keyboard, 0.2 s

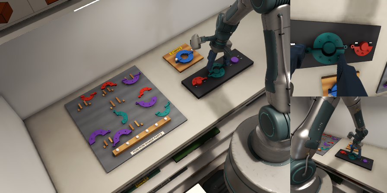R 208 1017 954, -22 97 -7, -92 -23 -31, 78. Base. Camera 1074, -9 78 61, 99 11 0

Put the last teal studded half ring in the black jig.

> a1 x4
